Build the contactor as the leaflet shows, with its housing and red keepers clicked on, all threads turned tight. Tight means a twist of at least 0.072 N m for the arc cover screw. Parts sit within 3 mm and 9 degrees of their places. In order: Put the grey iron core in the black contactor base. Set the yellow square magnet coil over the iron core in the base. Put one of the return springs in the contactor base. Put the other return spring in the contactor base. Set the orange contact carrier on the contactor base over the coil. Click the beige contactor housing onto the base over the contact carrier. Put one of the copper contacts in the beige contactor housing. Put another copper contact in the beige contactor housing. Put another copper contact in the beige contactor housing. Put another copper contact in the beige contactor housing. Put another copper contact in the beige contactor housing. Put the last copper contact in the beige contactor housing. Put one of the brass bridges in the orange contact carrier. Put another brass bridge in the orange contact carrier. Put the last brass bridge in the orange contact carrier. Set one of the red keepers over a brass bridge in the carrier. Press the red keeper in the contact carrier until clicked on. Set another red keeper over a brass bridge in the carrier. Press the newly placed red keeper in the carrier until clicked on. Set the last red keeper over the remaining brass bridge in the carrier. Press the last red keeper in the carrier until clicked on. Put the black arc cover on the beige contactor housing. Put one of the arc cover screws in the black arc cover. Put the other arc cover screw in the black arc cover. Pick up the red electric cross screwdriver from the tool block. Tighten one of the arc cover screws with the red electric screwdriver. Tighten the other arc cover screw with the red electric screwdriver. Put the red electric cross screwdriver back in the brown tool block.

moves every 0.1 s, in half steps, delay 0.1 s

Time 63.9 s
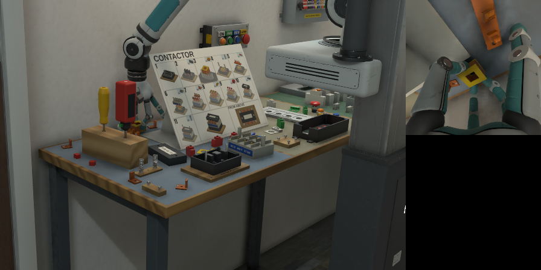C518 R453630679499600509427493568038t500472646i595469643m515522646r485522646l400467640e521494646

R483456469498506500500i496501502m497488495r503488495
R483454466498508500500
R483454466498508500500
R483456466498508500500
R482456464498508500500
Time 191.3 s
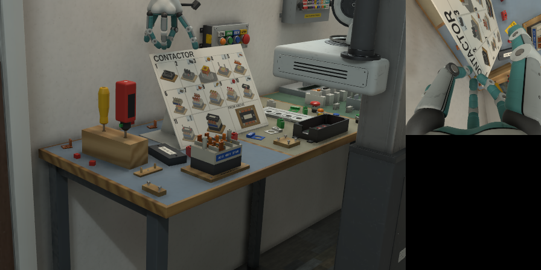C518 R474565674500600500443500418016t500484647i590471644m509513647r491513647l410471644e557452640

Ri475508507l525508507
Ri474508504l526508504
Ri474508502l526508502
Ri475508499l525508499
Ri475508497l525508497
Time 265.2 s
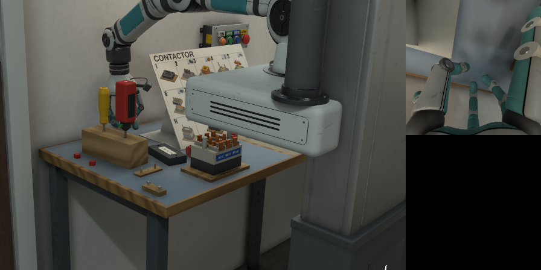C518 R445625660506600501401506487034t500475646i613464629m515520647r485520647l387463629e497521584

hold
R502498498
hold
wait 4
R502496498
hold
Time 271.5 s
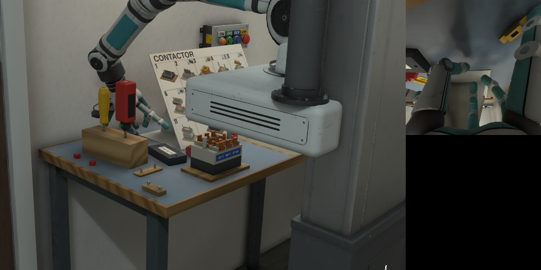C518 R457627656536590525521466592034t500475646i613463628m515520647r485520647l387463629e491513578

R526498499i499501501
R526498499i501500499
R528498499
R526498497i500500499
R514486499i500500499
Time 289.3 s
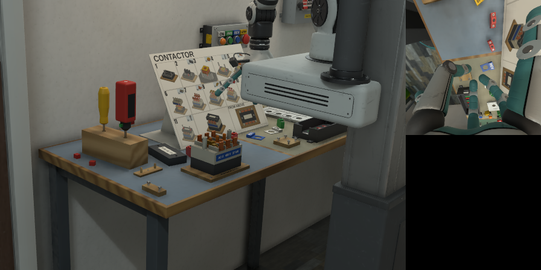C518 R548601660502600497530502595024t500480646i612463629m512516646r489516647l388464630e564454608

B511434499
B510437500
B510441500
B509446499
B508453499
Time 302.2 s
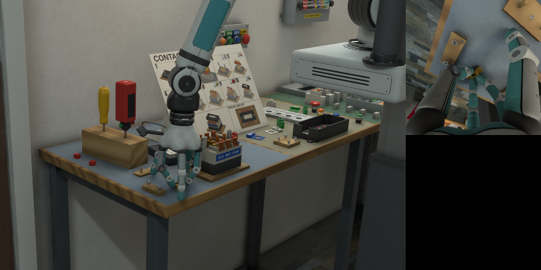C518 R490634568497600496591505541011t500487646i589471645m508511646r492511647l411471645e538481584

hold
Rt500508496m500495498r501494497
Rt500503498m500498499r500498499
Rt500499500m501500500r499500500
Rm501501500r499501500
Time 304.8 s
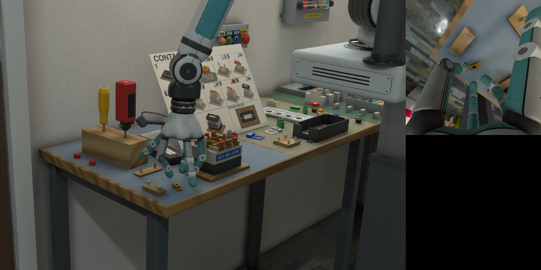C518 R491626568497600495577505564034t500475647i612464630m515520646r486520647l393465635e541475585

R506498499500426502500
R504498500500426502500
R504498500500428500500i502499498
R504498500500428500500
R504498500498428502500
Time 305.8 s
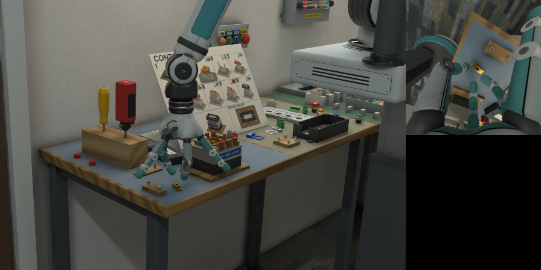C518 R492626567503600495464506593034t500475647i613463629m515520646r486520647l393465635e541476585

R502498500
hold
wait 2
Rt500505500
hold
hold
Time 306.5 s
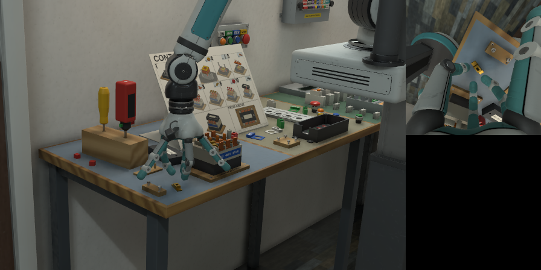C518 R492626567503600495461506592032t500478647i613463629m515520646r486520647l393465635e541476585

hold
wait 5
R494520505500498502500
R486540505
R488540505
R496524502
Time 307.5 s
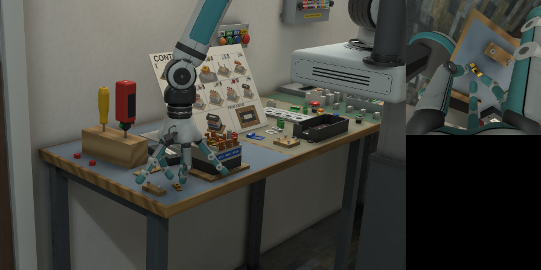C518 R490631568502600495460506592030t500480647i613463629m515520646r486520647l393465635e538480585

R502510502
hold
hold
Rt500504500m498498500r502497500l494498495
Rt500505500m497496500r503496500
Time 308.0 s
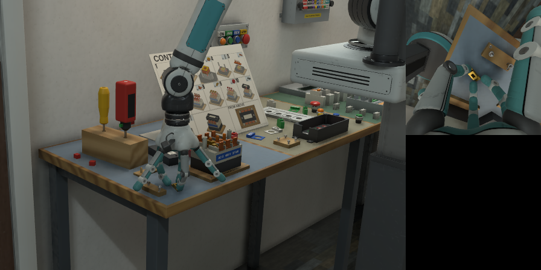C518 R490634568502600495460506592029t500481647i613463629m514520646r486520647l392465634e537482585

Rt500505500
Rt500499500m497496500r503495500
Rm500499500r502497500
Rt500504498i499500501m498498498r502497498
Rt500508497i497501503m497496497r503496497l501501501
Rt500510496i493502506m495494497r505494496l505502504
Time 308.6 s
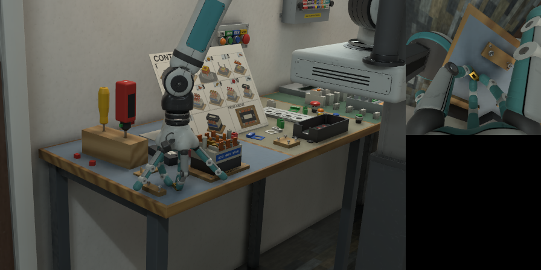C518 R490634568502600495461506592022t500483647i613463629m512516647r488516647l389464631e537482585

Ri492503507m495494497l507502506
Rl506502505
Ri494502505l503501502
Ri494502505l503501502
R502502500500500500500
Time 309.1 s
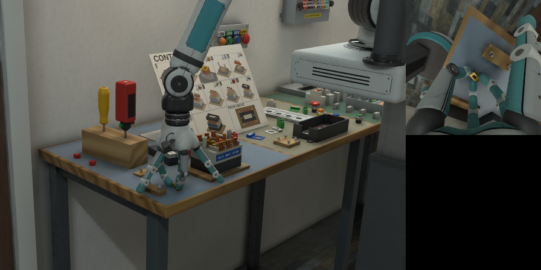C518 R490634568502600494460506592020t500485647i604466637m512516646r488515646l398467639e537482585

Ri498501502r505496496l504501502
R502500502
R502498502m494495496r506497497l504501502
R502494502l505502503
R502488502m493496497r507498498l505502503
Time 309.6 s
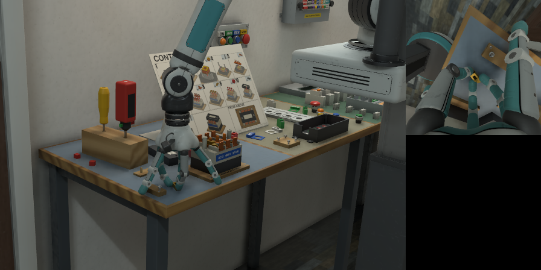C518 R490634568502600494460506592018t500487646i599468641m513514646r488514645l403468641e537483585

R502484500m493497497
R502486500m492497497l503501501
Rm495497497r505496497
Rl502501501
hold
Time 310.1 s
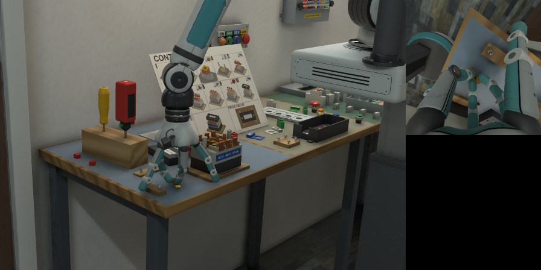C518 R490632568502600494460506592013t500493643i598468641m513513645r488513645l409471644e538481585

Rr505498498
Rl501500500
hold
R502500500
R502508500
R502510500
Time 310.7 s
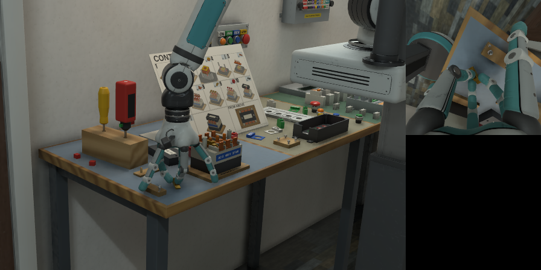C518 R490632568502600494460506592012t500493643i598468641m513512645r488511645l411471645e538481585

hold
hold
Rm495498498
Rt500495502i504499497m496500499r503501499l494498497
Rt500487504i507498494m499505501r500505501l487496492
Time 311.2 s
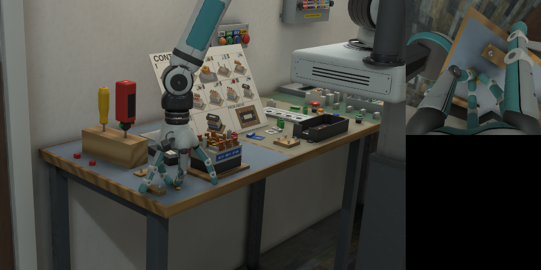C518 R489633568502600494460506592012t500494642i598468641m513512645r488512645l411471645e537482585

Rt500482505i513496489m501507502r498508502l482494489
Rt500485503i512496490m501507501r498507501l486495490
Rt500493501i511496491m501505500r498506500l490497492
Ri507498494r499503500l493498494
Ri507498494m501501500r500501500
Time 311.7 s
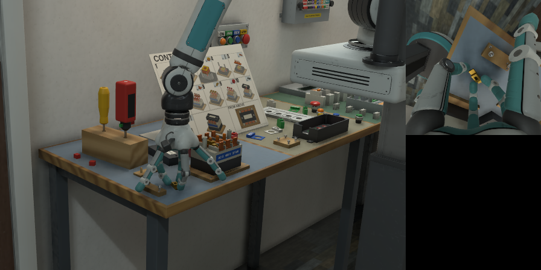C518 R490634568502600494460506592034t500475646i608465634m514520646r485521646l391465632e537482585

R502496502i504499496r500499500
R502482502m500499500
R504468502
R508464503
R515470507
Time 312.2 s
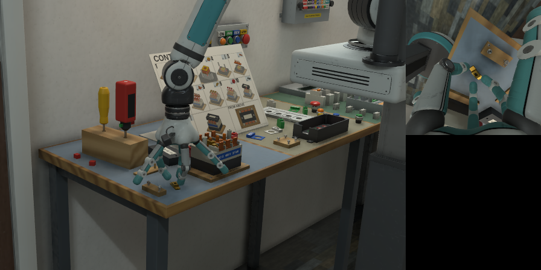C518 R490628568502600494460506592034t500475647i613464629m515520646r485520646l387463629e539478586

R511482505
hold
hold
hold
hold
Rt500505500
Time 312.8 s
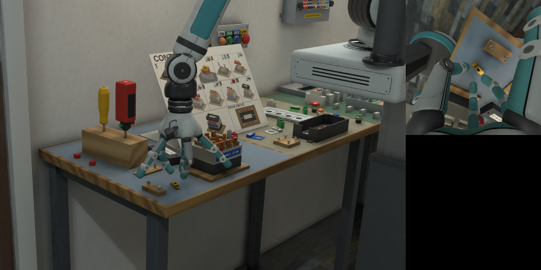C518 R491626569502600494460506592034t500475647i613464629m515520646r485520646l387463629e540476586

hold
hold
hold
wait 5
R492520505
R485540510500502500500
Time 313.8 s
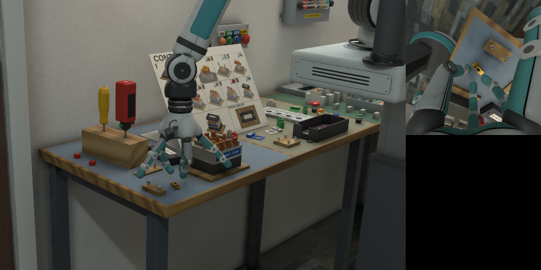C518 R491626569502600494460506592031t500480647i613464629m515520646r485520646l387463629e540476586

R487538507
R496524502
R502510500
hold
hold
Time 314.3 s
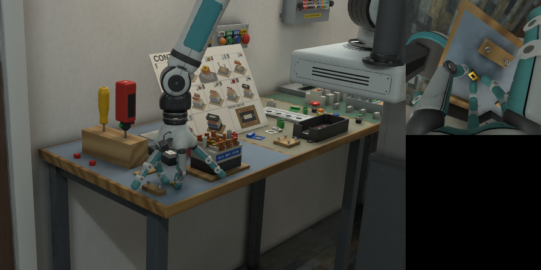C518 R488634570502600494461506592031t500480646i613464629m515520646r485520646l387463629e536483586

Rt500501500r501499500
Rt500504500m498497500r503497500
hold
Rt500504500m497497500r503496500
Rt500498500m497496500r503496500
Rr503496500
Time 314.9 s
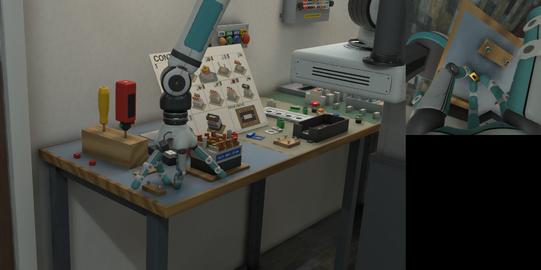C518 R488634570502600494461506592023t500484646i613464629m512517647r488517647l387463629e536483586

Rt500501499m500499499r501499499
Rt500506498i498500502m498498498r502497498l502501502
Rt500509497i494501505m496496497r503495497l506502505
Rt500510496i494502505m496495497r504494497
Rt500509496i494502505l506502505
Ri494502505m496495497l506502505
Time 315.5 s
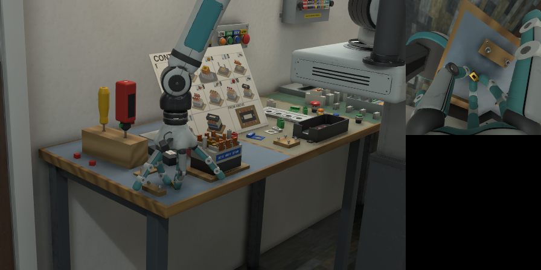C518 R489634570502600494461506592021t500484646i608465633m512516646r488515646l392465633e536483586

Ri494502505r505495497l506502505
Ri494502504l506502504
Ri494502504l506502504
R502500502i494502504r505496497l507502504
R502496502i493502504l507502504
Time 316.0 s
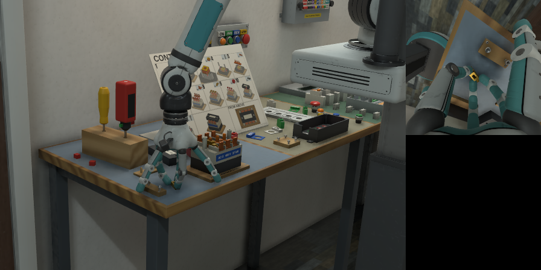C518 R489634570502600494461506592020t500484646i600468639m512515646r488515646l400468640e536483586

R502490502t500509495l507502504
R502486502i496502502l506502503
R502484500i496501502
hold
hold
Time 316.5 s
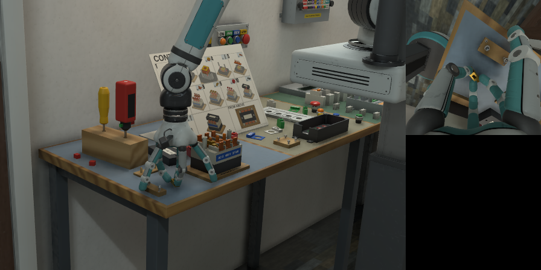C518 R488632570502600494461506592020t500485646i592470644m512515646r489515646l410471645e537481586

hold
R502466502
R506432503
R513406513500496500500
R527398528500488500500
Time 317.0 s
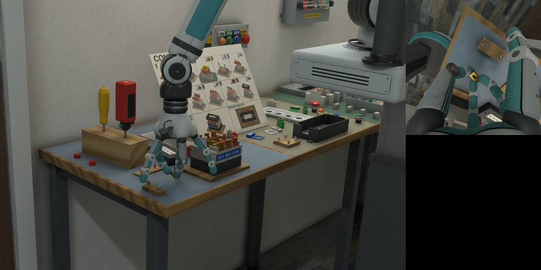C518 R489625570502600494461506592020t500485646i590470645m512515646r489515646l410471645e540476587

R545410550500480500500
R561434568498474498500i499501500m495496497r505496497
R570460580498470498500
R575478585500468498500
R577488585500468498500
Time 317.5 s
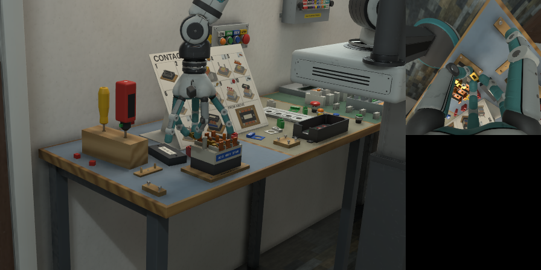C518 R501605585503600494444507583020t500485646i589471645m512516646r489516646l410471645e555457597

R570494580500470498500
R547514554500480498500
R522532524500490498500
R507526505
R502508502
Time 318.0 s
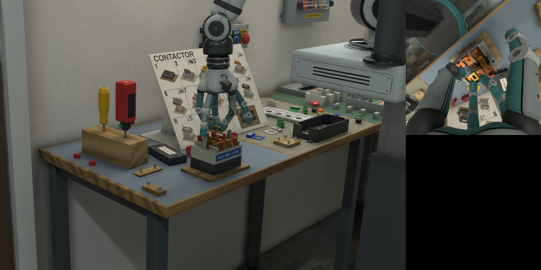C518 R515607601506600493428509568020t500485646i589471645m512516646r489516646l410471645e559454605

hold
hold
hold
hold
R502500500
hold
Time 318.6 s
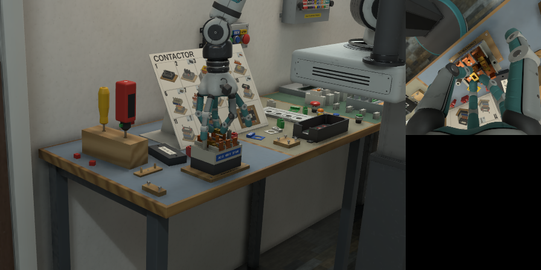C518 R515608602506600494428509568020t500485646i589471645m512516646r489516646l410471645e558455605

hold
hold
R504498500498500502500m494496497r506496497
R504500498498502502500
R502502500
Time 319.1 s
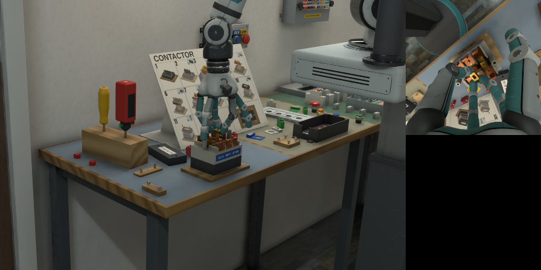C518 R515608601506600493428509569020t500485646i589471645m512516646r489516646l410471645e558455605

R502506500
R502510500
R502514500
R502518500
R502518500
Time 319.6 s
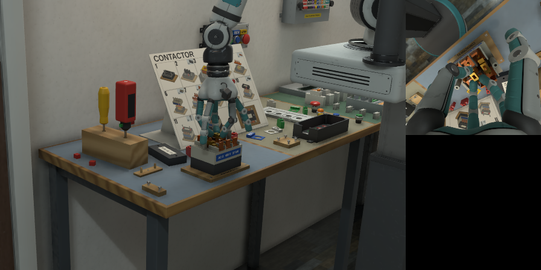C518 R515611601505600493428509569020t500485646i589471645m512516646r489516646l410471645e556456605

R504510500
hold
R502498502
hold
R502498500
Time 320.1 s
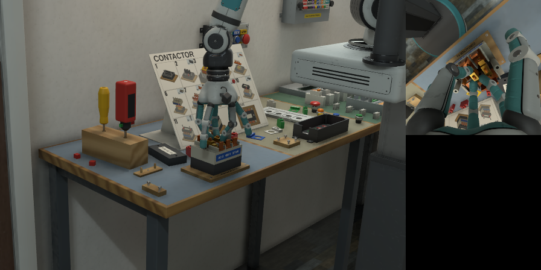C518 R515614601505600493428509569020t500485646i589471645m512516646r489516646l410471645e554458605

Rt500507497m496497498r505497498
Rt500502499m499499499r502499499
Rt500499500m500501500r499500500
hold
Rt500499500m500501500r499501500
Rt500498500m501501500
Rt500496500i502499499m502503500r498504500l498500499
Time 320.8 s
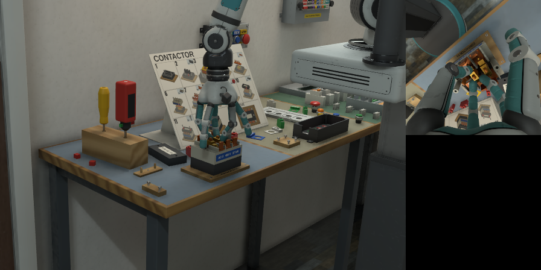C518 R515613601505600493428509569023t500484646i589471645m513517646r488516646l410471645e554458605

Rt500493500i509497495m504505500r497506500l491497495
Rt500494500i513496493m504506500r496507500l485495491
Rt500496500i513496492m502503501r496506501l485495490
Rt500498500i511496492m501502501l487496490
Rt500498500i510497492r497503501l491497493
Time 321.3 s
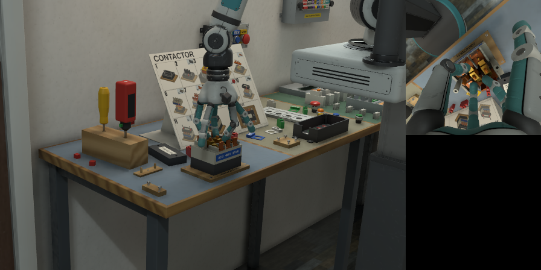C518 R515613601505600493428509569035t500477646i601467638m516522646r485522646l397467637e554458605

Rt500498501i507497494l494498495
Rt500498501i505498496m501502501r498502502
R502492500t500498501i503499497
R504466502
R507440507500502500500m500500501r501499500
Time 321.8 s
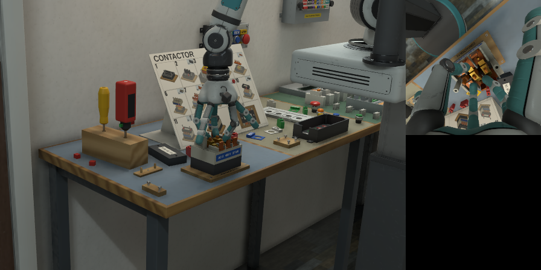C518 R515613601505600493428509569039t500475647i612464630m516523647r483524647l388464630e555458605

R524434536502512500500t500501500m499498500r502497499
R543446566506526499500t500501500i500500501r503496499
R557470589508534501500m498497500
R562490600510538501500i500500501m499498500
R564500604512540501500
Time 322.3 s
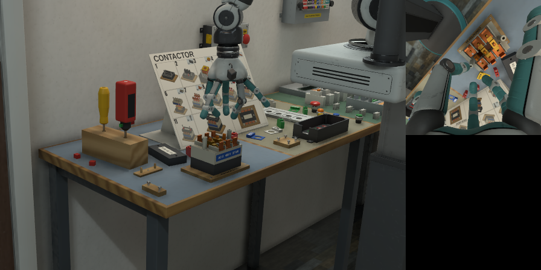C518 R523600614504600496440506580035t500475647i613463629m516521647r485521647l388464630e569448610

R564500604512540503500
R564500604510540503500i501500499
R564502604510540503500
R564502604510540503500i502499498
R564502604511540505500
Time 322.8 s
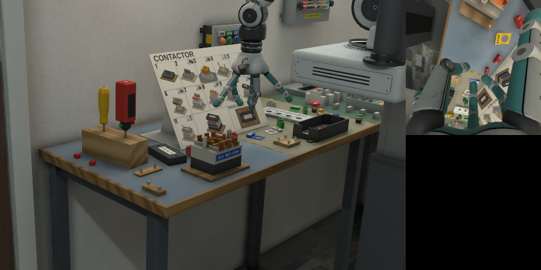C518 R539600642501600503474497596034t500475647i611464631m515520647r485520646l388464630e578445621

R565500606511540505500
R567500606511540505500i501500499
R565500606511540507500
R565502606511540507500
R565502606511540507500
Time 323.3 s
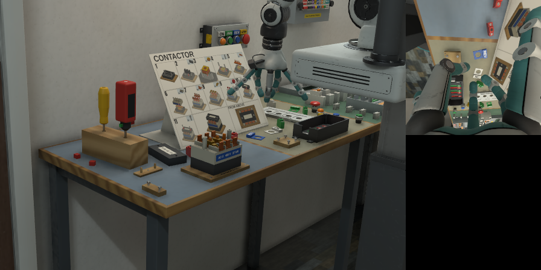C518 R556600670498599511511489599034t500475647i612464630m515520647r485520646l388464630e586445633

R565500606511540507500i502499498
R565498606509540509500
R565498606509540511500
R565500606509540511500
R565500606509538511500
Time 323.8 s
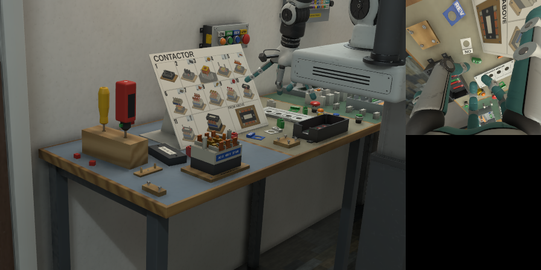C518 R573601699496598520547485587034t500475647i613463629m515520647r485520646l388464630e594448645

R567500606507538511500
R568502604507540511500
R574506599507540513500
R578508595507538513500
R585510586507538513500
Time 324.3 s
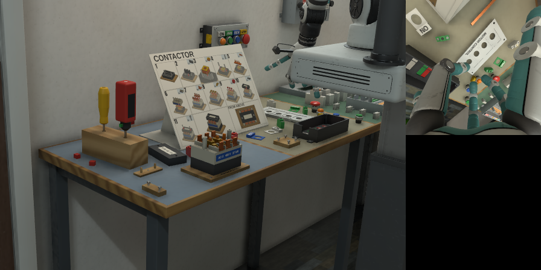C518 R590602727493596528577487563034t500475647i613463629m515520647r485520646l388464630e603454658

R588512580507536513500
R594516573508536515500
R597518569508536515500
R599518567506536516500
R599518565506534516500
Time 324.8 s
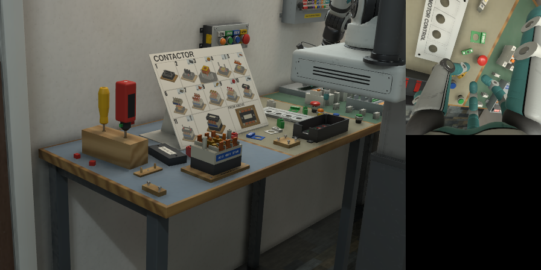C518 R614606749491593535595497532034t500475647i613463629m515520647r485520646l388464630e616464669

R597524563506534516500
R590530560506532516500
R562542540505522512500
R534548519503510506500
R511532505
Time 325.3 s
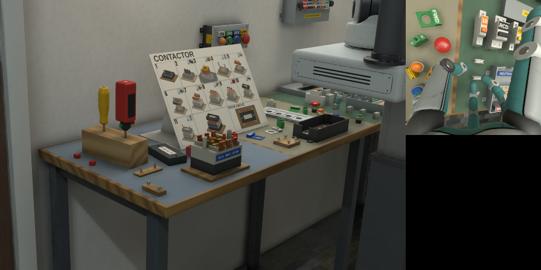C518 R638614766489590542599511504034t500475647i613463629m515520647r485520646l388464630e630478678

R502508500502502500500
hold
hold
hold
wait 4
R498498496
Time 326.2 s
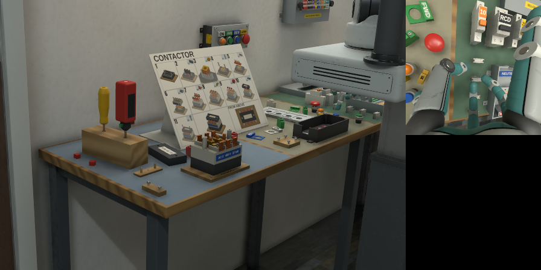C518 R639619766489590542599511503034t500475647i613463629m515520647r485520646l388464630e631481680

hold
R498496496
hold
hold
R479502490
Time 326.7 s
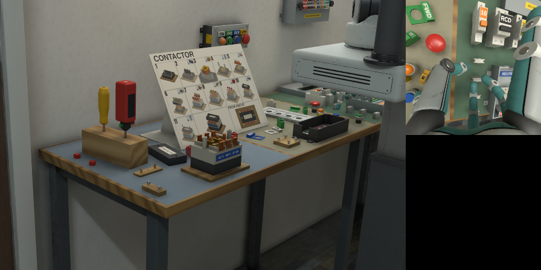C518 R639618766489590542599511503034t500475647i613463629m515520647r485520646l388464630e631481679

R460508486
R462512486
R477516490
R489518495
R496516496
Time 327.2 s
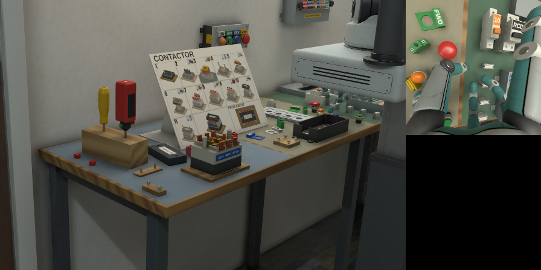C518 R632623764489590542599511503034t500475647i613463629m515520647r485520646l388464630e627482681

R500514498
R500516498
R500516496
R500514498
R504508504
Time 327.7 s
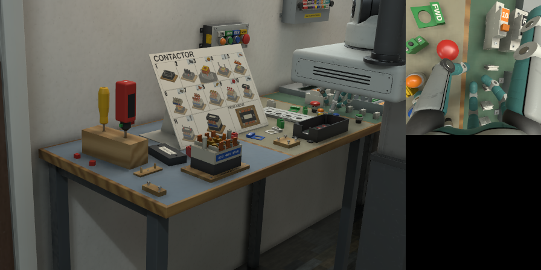C518 R632627764489590542599511503034t500475647i613463629m515520647r485520646l388464630e628485682

R509500509
R511496515
R511496515
R511498513
R511498513
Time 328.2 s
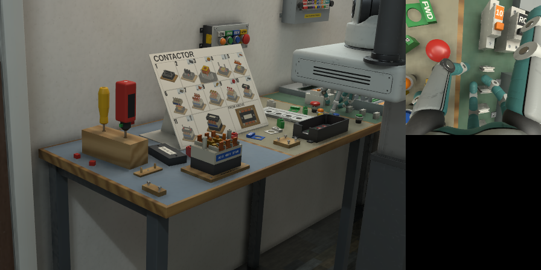C518 R634628767489590542599511503034t500475647i613463629m515520647r485520646l387464629e629488683

R511498513
R509494513
R505482508
R500470500
R500466496
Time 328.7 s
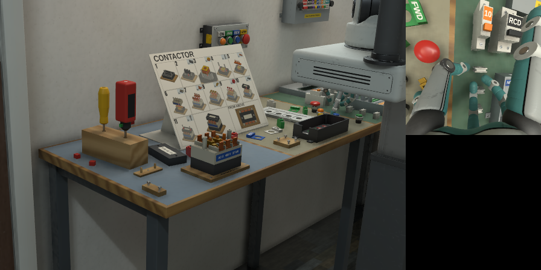C518 R636626771489590542599511503034t500475647i613463629m515520647r485520646l387464629e630489684

R500472498
R502482500
hold
hold
hold
